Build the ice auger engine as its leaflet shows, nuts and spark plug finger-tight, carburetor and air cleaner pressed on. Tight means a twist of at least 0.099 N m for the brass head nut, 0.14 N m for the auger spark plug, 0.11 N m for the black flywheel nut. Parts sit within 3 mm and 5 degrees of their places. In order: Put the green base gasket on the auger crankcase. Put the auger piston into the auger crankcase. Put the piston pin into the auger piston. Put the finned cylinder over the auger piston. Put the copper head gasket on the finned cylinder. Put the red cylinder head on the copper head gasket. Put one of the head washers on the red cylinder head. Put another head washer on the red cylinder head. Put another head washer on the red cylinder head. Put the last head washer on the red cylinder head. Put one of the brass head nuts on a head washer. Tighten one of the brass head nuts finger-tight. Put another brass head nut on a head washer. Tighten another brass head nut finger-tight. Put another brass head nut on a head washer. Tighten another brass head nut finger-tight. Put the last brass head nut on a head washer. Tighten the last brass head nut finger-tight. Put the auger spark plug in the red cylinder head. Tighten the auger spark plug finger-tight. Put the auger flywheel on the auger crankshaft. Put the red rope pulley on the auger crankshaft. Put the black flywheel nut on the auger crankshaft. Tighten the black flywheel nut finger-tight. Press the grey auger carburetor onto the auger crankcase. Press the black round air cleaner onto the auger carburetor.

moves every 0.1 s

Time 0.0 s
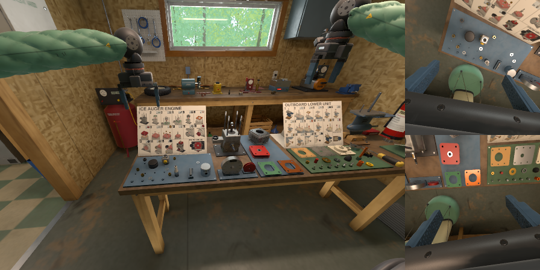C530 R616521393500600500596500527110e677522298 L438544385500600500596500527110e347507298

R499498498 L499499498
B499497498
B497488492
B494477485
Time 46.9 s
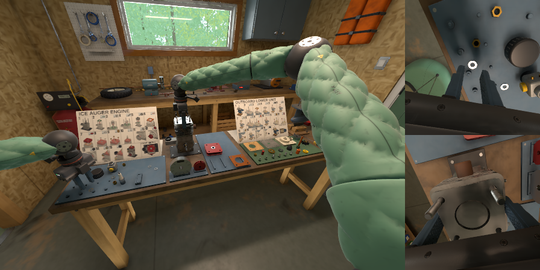C530 R471583425501600500526500403096e581499366 L376619348500600500526500597028e310543241

R501499499501500500510
hold
R502499499
hold
R502494500
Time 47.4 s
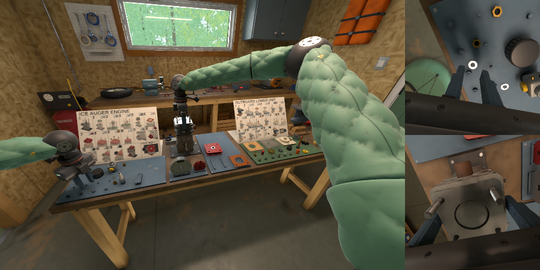C530 R472583426501600500526500403106e581499366 L376619348500600500526500597028e310543242

R501484499
R503469498
R506456498e496488495
R513453495e502485492
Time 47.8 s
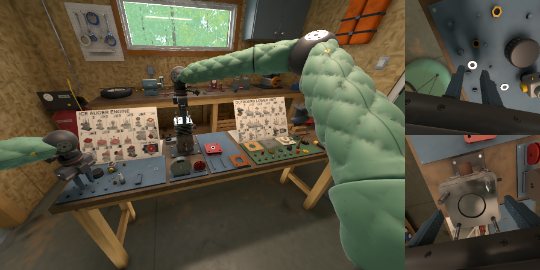C530 R473571425501600501526500403106e582495363 L376619348500600500526500597028e310543242

R521462492
R532478489
R542498486
R548513484
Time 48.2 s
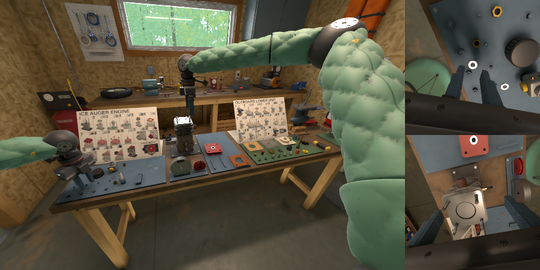C530 R485562421501600501526501403106e595491358 L376619348500600500526500597028e310543242

R547523483e537511493
R545529483e534514494
R543532483e533517494
R542534485e532519494
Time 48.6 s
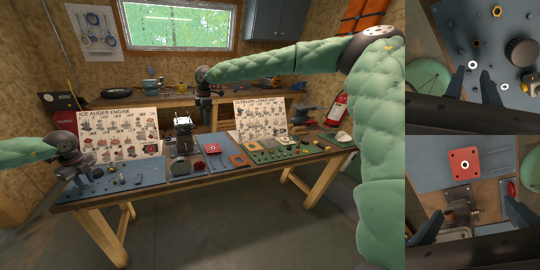C530 R504574414501600501526501403106e613496353 L376619348500600500526500597028e310543242

R542535485e532523495
R542535485499501500500e537537497
R541536485e536539496
R541537486e532531492
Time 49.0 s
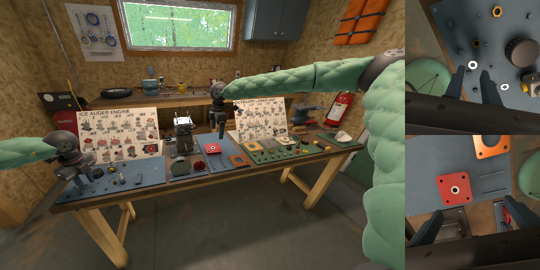C530 R521590409500600500525500403106e630508349 L376619348500600500526500597028e310543242

R540536485e532535491
R541535484e534540489
R541534485
R539531486
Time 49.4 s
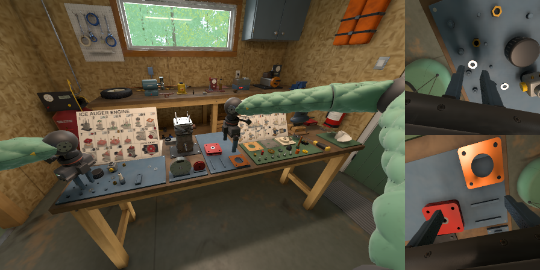C530 R536604403500600500525500403106e646523343 L376619348500600500526500597028e310543242

R534526487
R526518490e518525489
R519512493e514523492
R512507495
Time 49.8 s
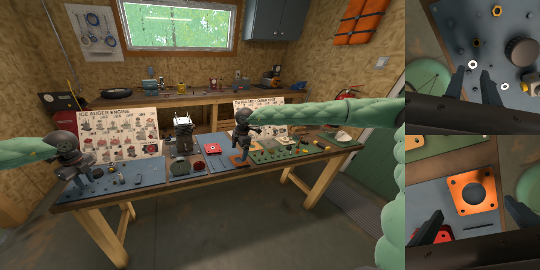C530 R549614399500600500525500403106e656533336 L376619349500600500526500597028e309543242

hold
hold
hold
hold
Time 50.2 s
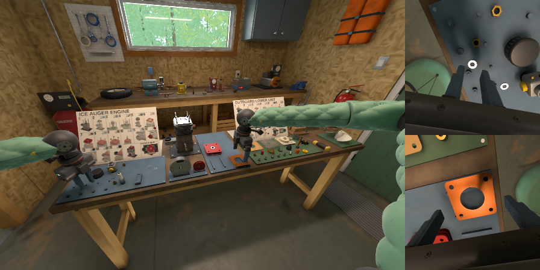C530 R551616398500600500525500403106e657533335 L376619349500600500526500597028e309543242

hold
R499498499
hold
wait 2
R501509499
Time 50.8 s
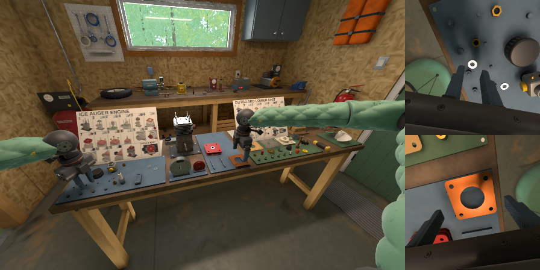C530 R551616398500600500525500403106e657533335 L376619349500600500526500597028e309543242

R501518499
R501521499
R500518500
R500512499
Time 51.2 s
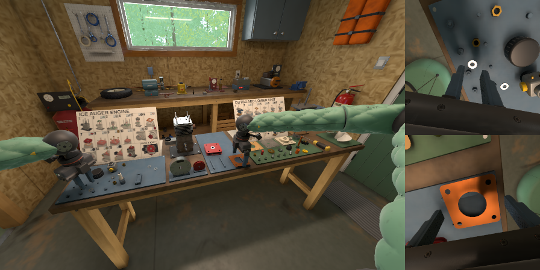C530 R551624398500600500525500403106e656536336 L376619349500600500526500597028e309543242

R501506499501499500500
hold
hold
hold
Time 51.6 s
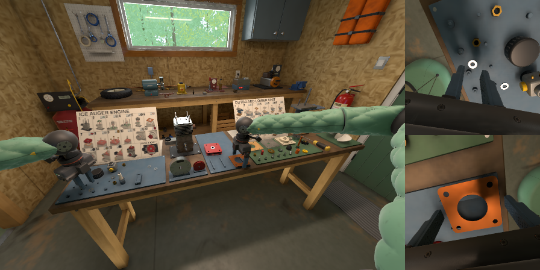C530 R551626398500600501526500403106e657537336 L376619349500600500526500597028e309543242

R500499499500500500481
hold
hold
hold
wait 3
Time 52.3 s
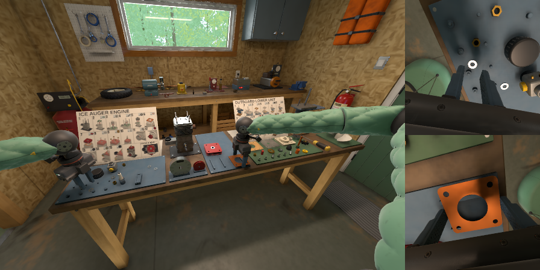C530 R551626398501600501526500403091e657537336 L376619349500600500526500597028e309543242

hold
hold
R500498499500500500493
R500498499500500500504
hold
R500499499
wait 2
R500489499
R499478500e495491503
R493465502500496500500e494486504
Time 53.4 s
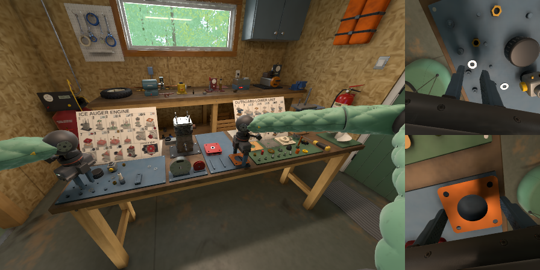C530 R551623398500600500526500403091e657535336 L376619349500600500526500597028e309543242

R487457504500493500500e489483508
R480452506500489500500e483481513
R475453508500486500500e479480516
R472455509500484500500e474479519
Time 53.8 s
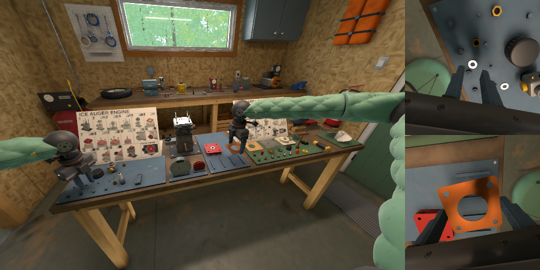C530 R543604401500600501541501409091e652528339 L376619349500600500526500597028e309543242

R470457510500483500500e472480520
R468458510500482500500e469480521
R468463510500482500500e468483521
R467465510500482500500e467484521
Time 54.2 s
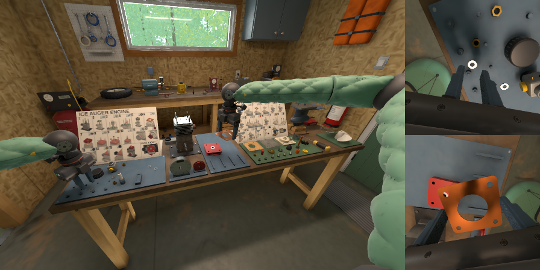C530 R531588405500600500560500420091e641519346 L376619349500600500526500597028e310543242

R468468510500482500500e467485520
R469470510500482500500e467487519
R468471511500482501500e466489519
R468473511500482501500e465491519
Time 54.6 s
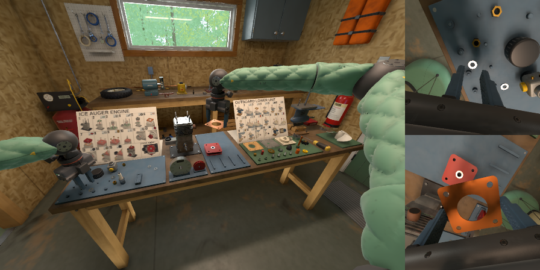C530 R517575410500600500580500439091e629512352 L376619348500600500526500597028e310543242

R469477510500482500500e465492518
R468479511501481500500e464493518
R468481511501482500500
R469483510500482500500
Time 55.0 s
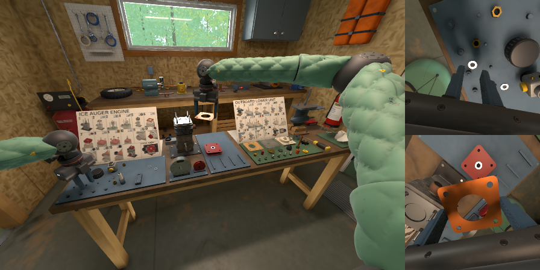C530 R502565415500600500594500466091e616508358 L376619348500600500526500597028e310543242

R469486510500482500500
R469489511500482501500
R469491511501482501500e463501515
R469496510501482500500e462502515
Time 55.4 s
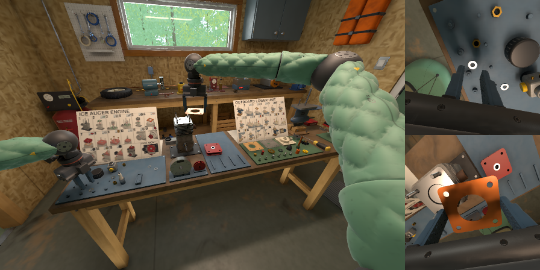C530 R488561420500600500600500493091e602508364 L376619348500600500526500597028e310543242

R470499510501482500500e462505515
R470504510500482500500e462509515
R473508509500484500500e466511513
R480508507500488501500
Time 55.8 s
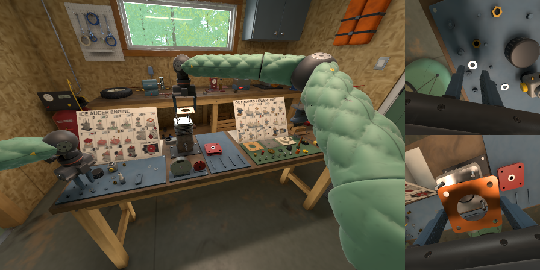C530 R476562424500600500599500516091e589509369 L376619348500600500526500597028e310543242

R488505504500492501500
R495502501
R499499499501499500500
hold
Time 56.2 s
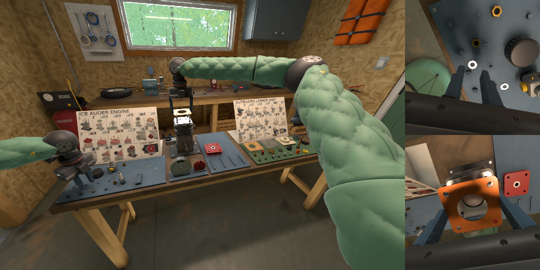C530 R471565426500600500597500526091e586511370 L376619348500600500526500597028e310543242

hold
hold
hold
R502499500
R503499500
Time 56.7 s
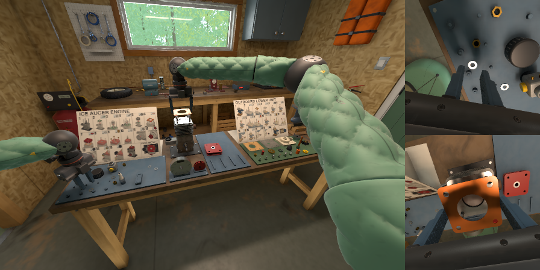C530 R471565426500600500597500526091e586511370 L376619348500600500526500597028e310543242

hold
hold
hold
R501502499
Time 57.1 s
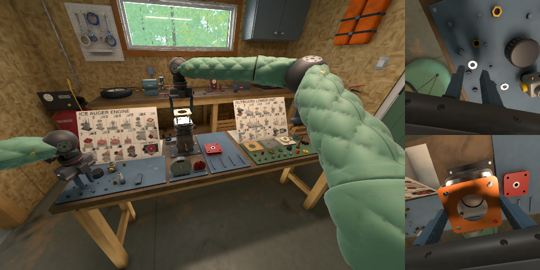C530 R471565426500600500597500526091e586511370 L376619348500600500526500597028e310543242

R502506499
R502508499500500501500
R501507499
R501508499
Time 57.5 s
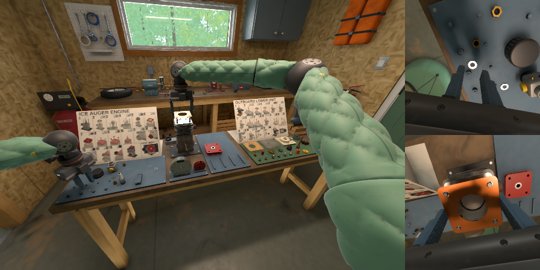C530 R472568426499600500597501526091e587513370 L376619348500600500526500597028e310543242

R501510499
R501514499
R501515499
R501511499
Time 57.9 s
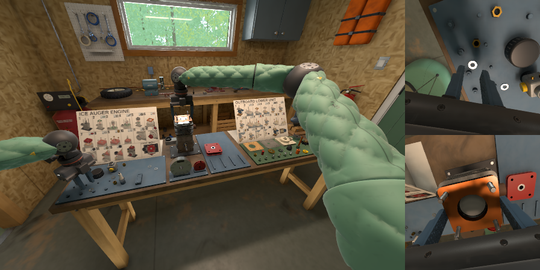C530 R472575426499600500597501526091e587516371 L376619348500600500526500597028e310543242

R501506499
R502502499
hold
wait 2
R501499499500500500511
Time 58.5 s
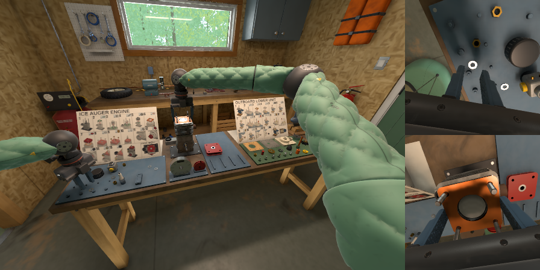C530 R472576426499600500597501526091e587517371 L376619348500600500526500597028e310543242

hold
hold
hold
R501494499e493499501
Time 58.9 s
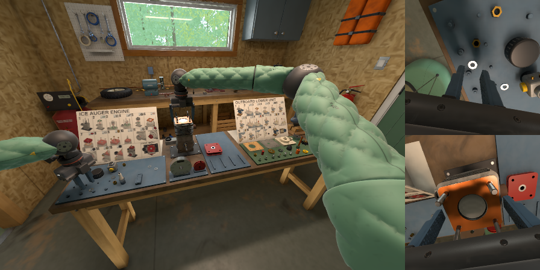C530 R472576426499600500597501526102e587517371 L376619348500600500526500597028e310543242

R502485499
R506476499
R514470498
R526469497500501500508
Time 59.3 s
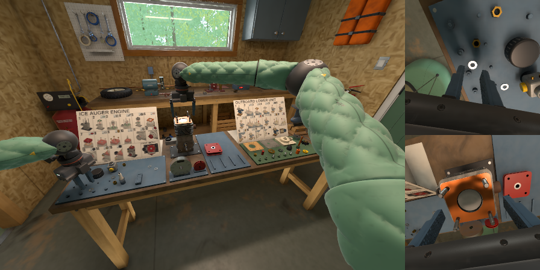C530 R474568425499600500597501526102e589513370 L376619348500600500526500597028e310543242

R539469497500502500500e524492490
R549478496500503500500e532495488
R555490495500503500500e538503488
R553506495499503500500e537511490
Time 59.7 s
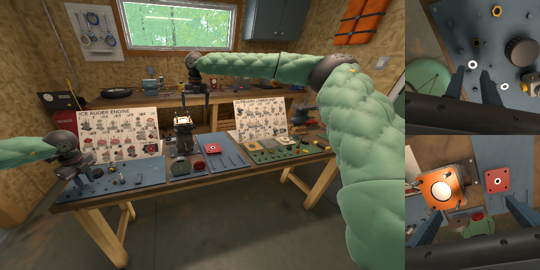C530 R493559424499600501597501522110e606510364 L376618348500600500526500597028e310543242

R548521496e533517492
R541534497500502499500e529521494
R532543497e520523498
R524548497e515524500
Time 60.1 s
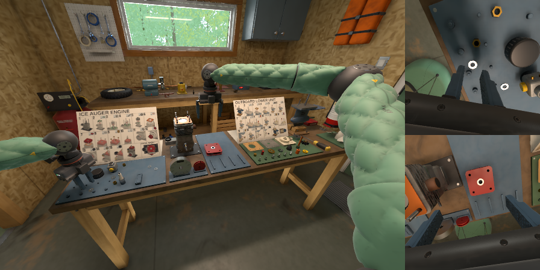C530 R510573423500600500598500520110e620517359 L376619348500600500526500597028e310543242

R518552498500501500500e511526502
R512553498e505526505
R507552498e499523507
R505549499e498523507
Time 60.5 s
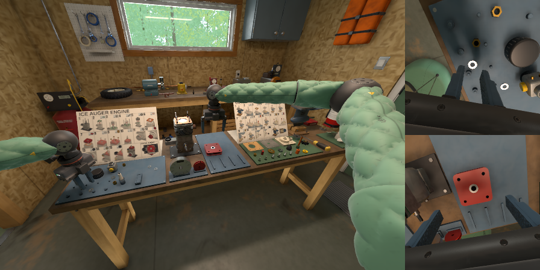C530 R515596423500600500598500519110e625527360 L376619348500600500526500597028e310543242

R503543499e495522508
R502533499e494516507
R501522499
R500511499
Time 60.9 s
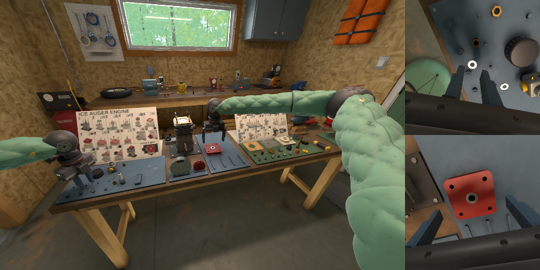C530 R516610423500600500598500519110e625533361 L376619348500600500526500597028e310543242

R500504499
R501500499
hold
R501498499
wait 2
R500498499
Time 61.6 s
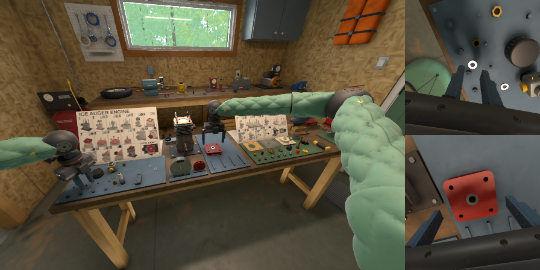C530 R516613423500600500598500519110e625533361 L376619348500600500526500597028e310543242

hold
hold
hold
R501506499
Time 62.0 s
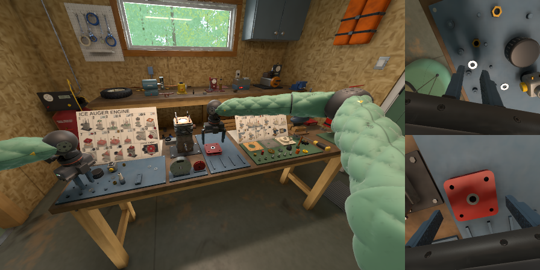C530 R516613423500600500598500519110e625533361 L376619348500600500526500597028e310543242

R501514499
R501521499
R501524499
R502521499
